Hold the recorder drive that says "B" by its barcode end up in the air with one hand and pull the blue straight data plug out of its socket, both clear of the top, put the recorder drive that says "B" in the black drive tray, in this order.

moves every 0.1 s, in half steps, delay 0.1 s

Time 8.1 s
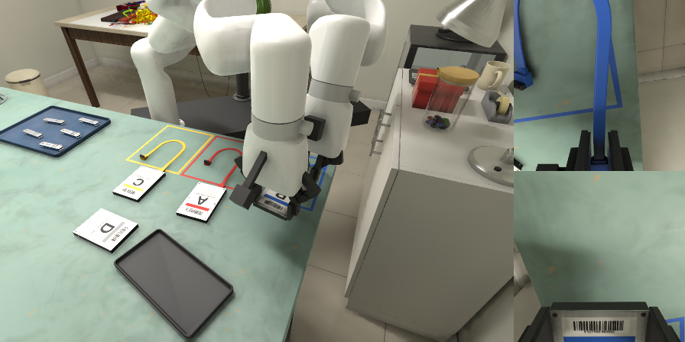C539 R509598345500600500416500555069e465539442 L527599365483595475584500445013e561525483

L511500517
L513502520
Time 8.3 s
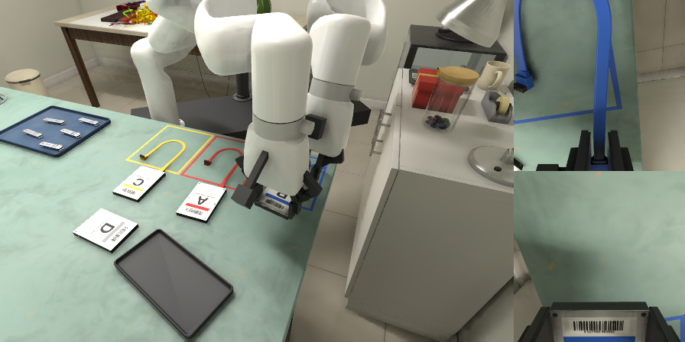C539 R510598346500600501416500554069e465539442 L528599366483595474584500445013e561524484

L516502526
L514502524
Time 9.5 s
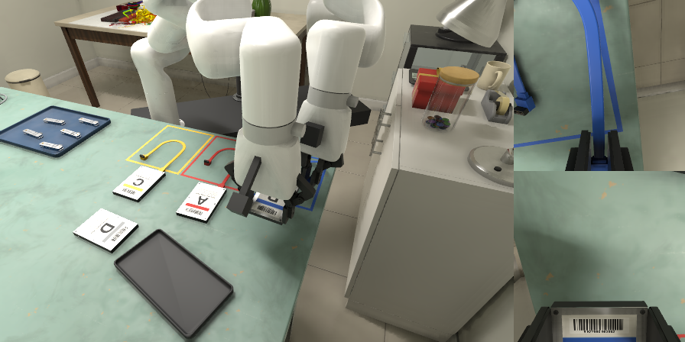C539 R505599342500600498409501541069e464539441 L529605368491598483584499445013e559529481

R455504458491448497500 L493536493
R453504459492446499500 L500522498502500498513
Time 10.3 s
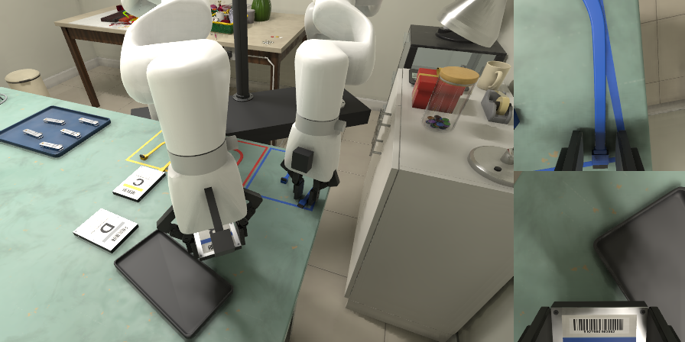C539 R485601325508599490407503463069e454537435 L528613366498600491584497445026e556539474

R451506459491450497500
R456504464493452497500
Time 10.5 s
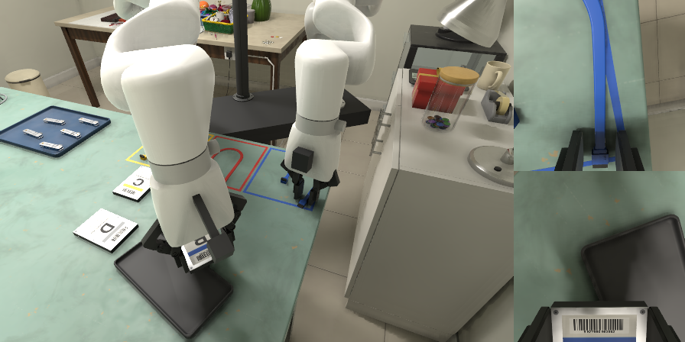C539 R480602320510599489417502445069e451538432 L528613366498600491584497445026e556539474

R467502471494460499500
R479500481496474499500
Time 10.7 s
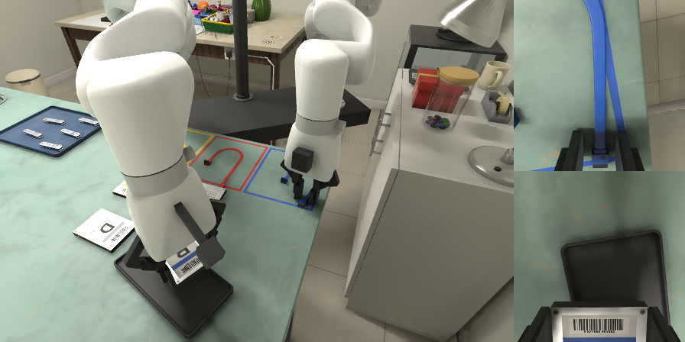C539 R475602316513598488428502430069e447540428 L528613366498600491584497445026e556539474

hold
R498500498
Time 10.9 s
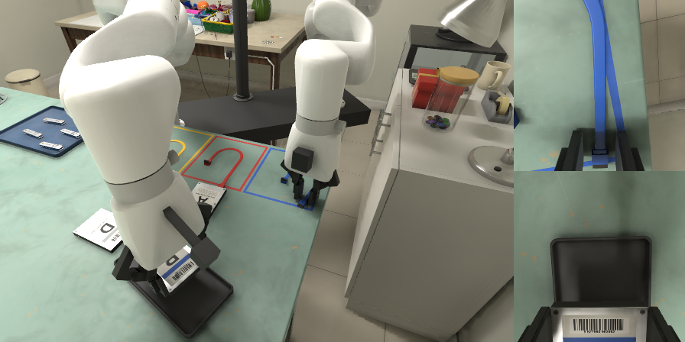C539 R473602314515598488435500424069e445542427 L528613366498600491584497445026e556539474

hold
hold
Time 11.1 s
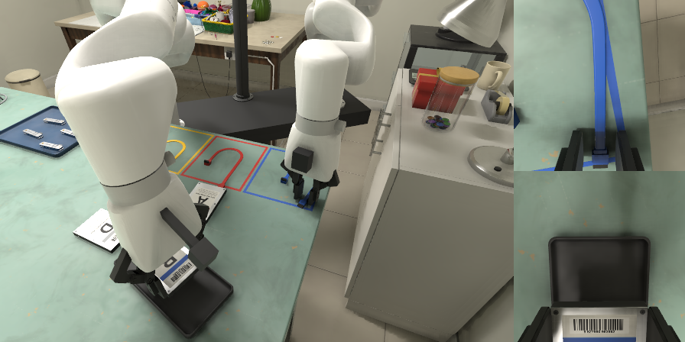C539 R472602314515598488437501422069e445542426 L528613366498600491584497445026e556539474

R500518500 L500484502500500500503
R500538500 L503466504500500500508
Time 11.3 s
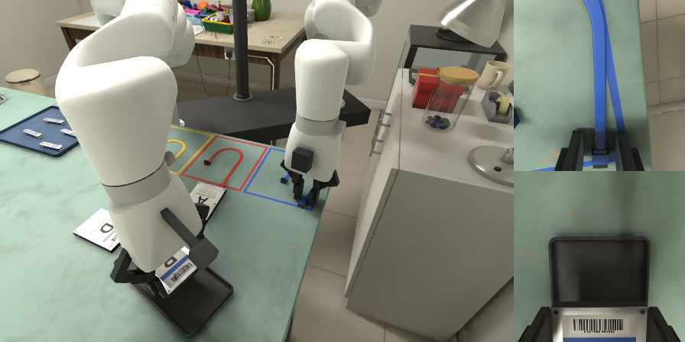C539 R472602314515598488437500423069e445542426 L528612366498600492584497445026e556539474

R500546502500500502500 L514442510498500502500
R502534500 L528434522499500504505
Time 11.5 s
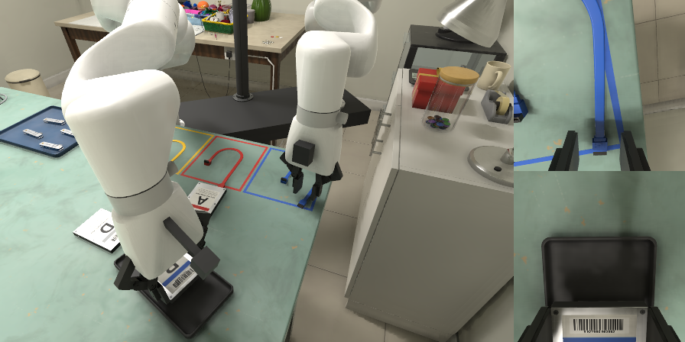C539 R472608314515598489437501423069e445542426 L528607366497600491584497445034e556538475

R502522500 L541432528497500507500
R498522500 L539436528497500507500
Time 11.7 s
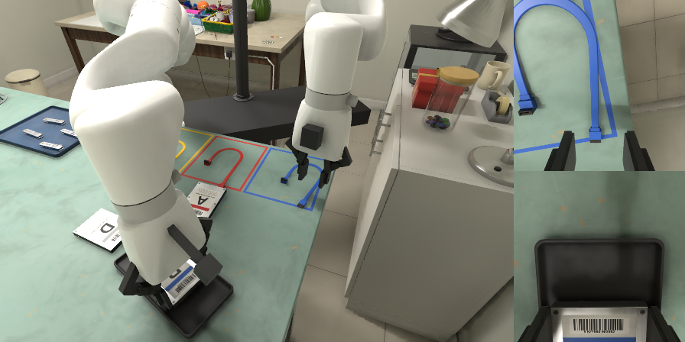C539 R473611313515598488437500422069e446543426 L532600369495599490584498446038e558532478

L532456523499500504500
L521470515
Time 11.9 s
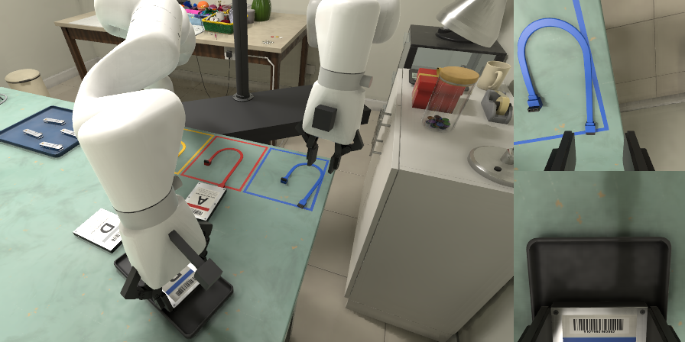C539 R472613314515598488437500423069e447543426 L536593372493599489584499446038e561526483

L509486509
R500500500 L504494501500500500500
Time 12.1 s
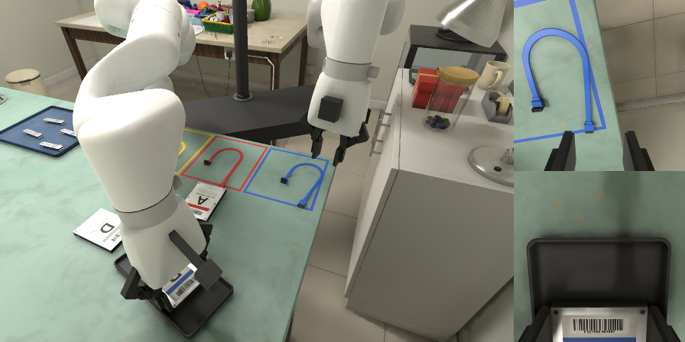C539 R472613314515598488437500422069e447543426 L538592373493599489584500445038e562523485

R500500500
L500502500
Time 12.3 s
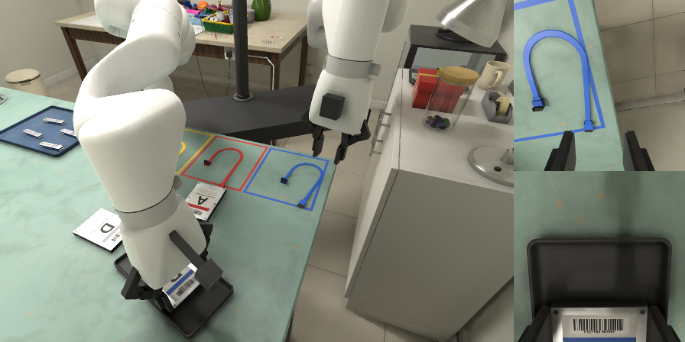C539 R472613314515598488437500422069e447543426 L538591373493599488584500445038e563523486

R500500500500500500510
R500500500500500500505
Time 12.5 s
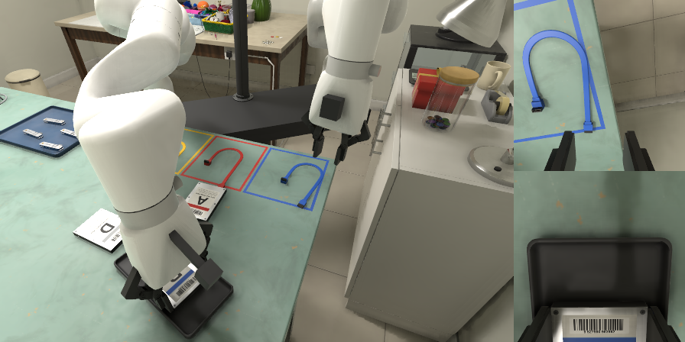C539 R472613314515598488437500422070e447543426 L538591374493599489584500445038e563523485

hold
hold
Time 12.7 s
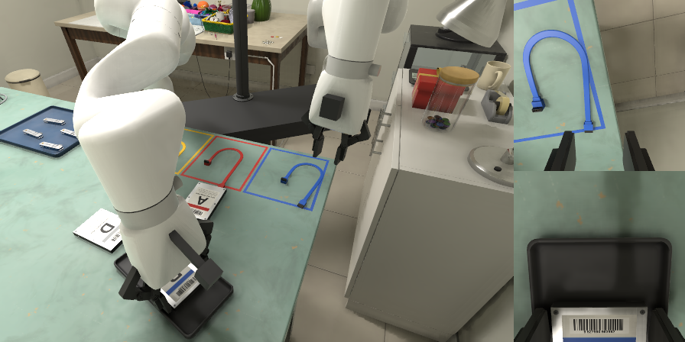C539 R472613314515598488437500422076e447543426 L538591374493599489584500445038e563523486

R500498500
R500484500
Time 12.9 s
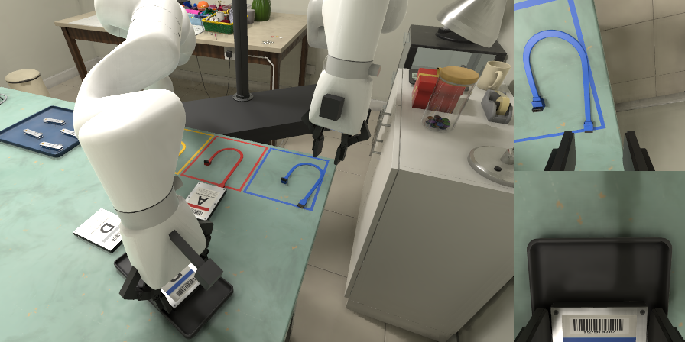C539 R472613314515598488437500422075e447543426 L538591374493599489584500445038e563523485

R500466502500500500505
R496446511e502478514
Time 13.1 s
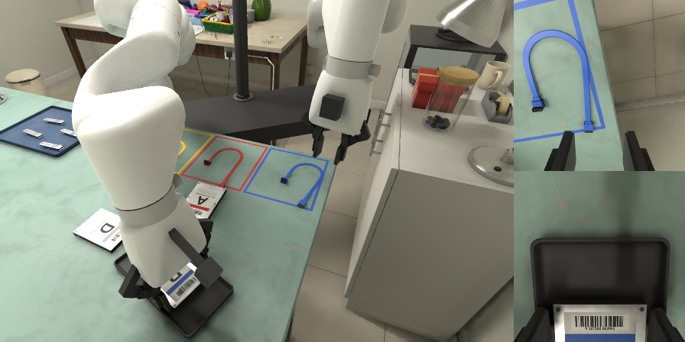C539 R472611314515598488437500422075e446543426 L538591373493599489584500445038e563523485

R491436522500500500510
R491428530
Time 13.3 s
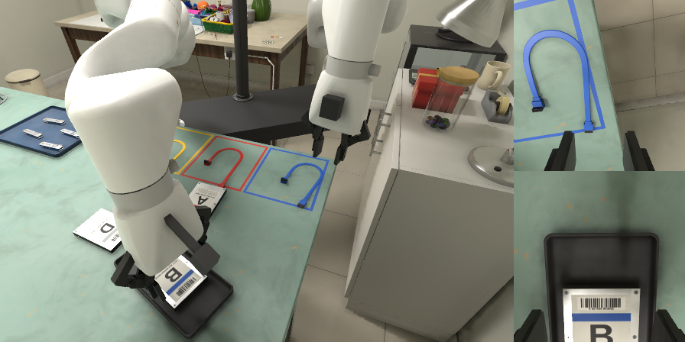C539 R472605315515598488437500423082e447541428 L538591374493599489584500445038e563523485

R489426532500500500504
R492444528
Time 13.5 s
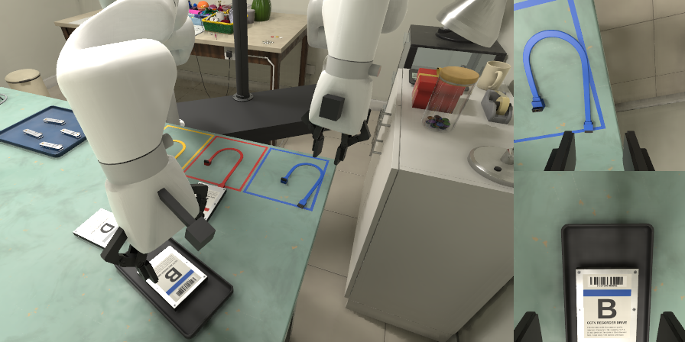C539 R470596319515598487437500423088e446535431 L538591374493599489584500445038e563523485

R497464519
R498484510
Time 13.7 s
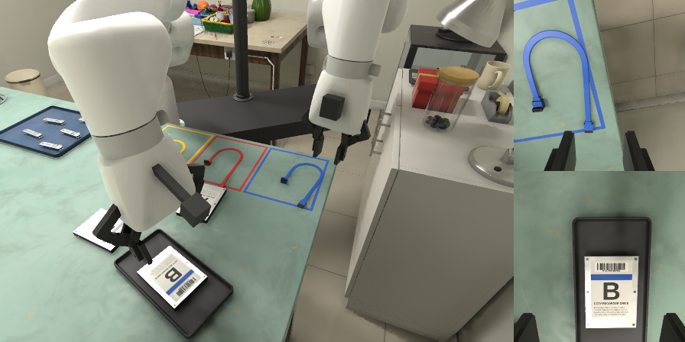C539 R470591321515598487437499422089e446531435 L538591374493599489584500445038e563523485

hold
hold
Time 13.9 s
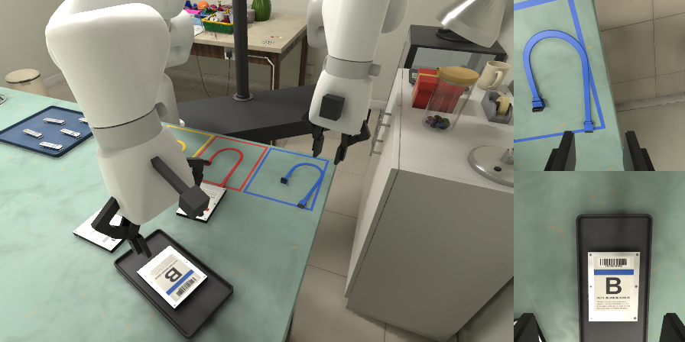C539 R470589322515598487437500422089e445530436 L538591374493599489584500445038e563523485

hold
hold
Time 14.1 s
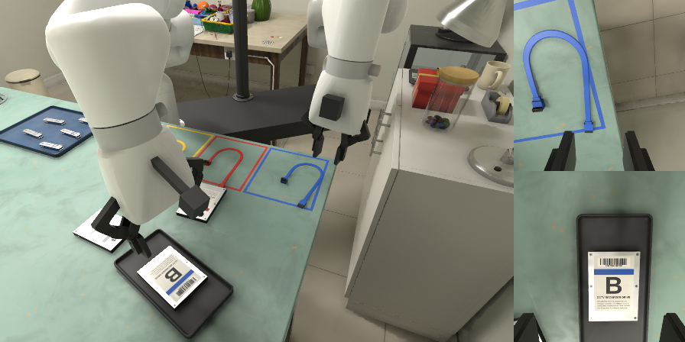C539 R470589322515598488437500422089e445530436 L538591374493599489584500445038e563523485

hold
hold
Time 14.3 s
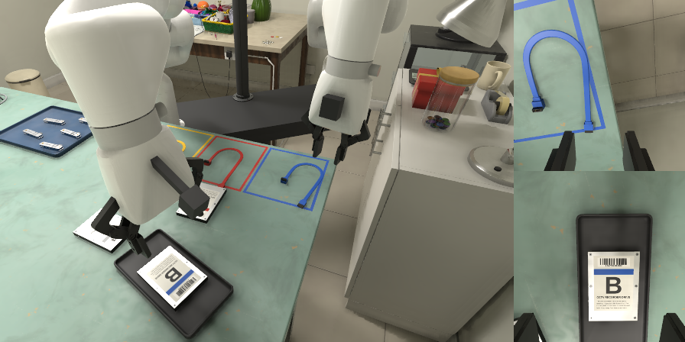C539 R470589322515598488437500422089e445530435 L538591374493599489584500445038e563523485

hold
hold
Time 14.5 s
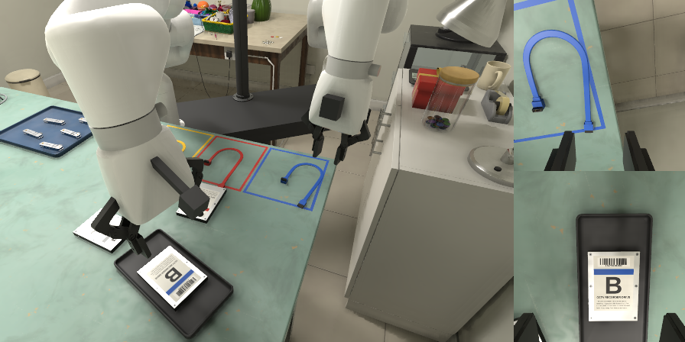C539 R470589322515598488437500422089e445530435 L538591374493599489584500445038e563523485

hold
hold
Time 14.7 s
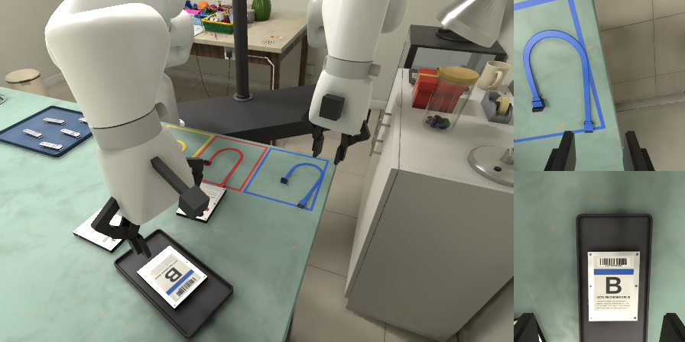C539 R470589322515598488437500422089e445530435 L538591374493599489584500445038e563523485

done
